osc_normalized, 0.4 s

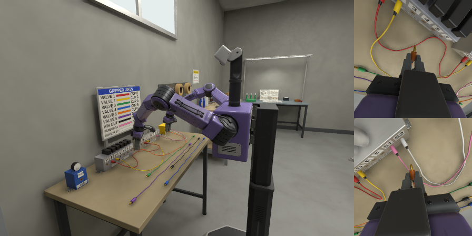R 613 -273 98, 24 -10 -97, -37 -93 0, 12. L 616 140 100, 22 -5 -97, 37 -92 13, 12. Base. Camera -59 986 521, 41 -89 -22, -91 -41 -2

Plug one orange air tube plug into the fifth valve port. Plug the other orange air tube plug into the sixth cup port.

[0.199, 0.230, -0.209, 0.004, -0.004, 0.422, 0.99, 0.183, -0.080, -0.205, -0.082, -0.023, -0.414, 1.00, 0.000, 0.000, 0.000]
